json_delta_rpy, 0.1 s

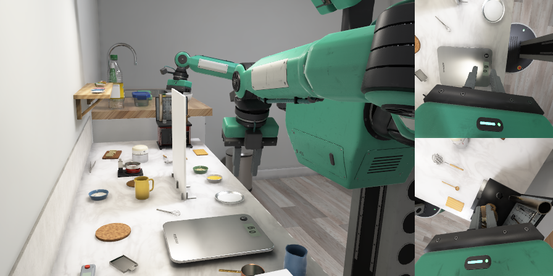R 364 -747 181, 20 13 -97, 55 -84 0, 11. L 371 76 157, -3 -25 -97, -98 17 -1, 30. Base. Camera 663 759 405, -28 -93 -23, -96 28 1

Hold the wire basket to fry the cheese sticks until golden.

{"right": {"position": {"x": -0.7, "y": 0.9, "z": -3.3}, "grip": 0.07}}
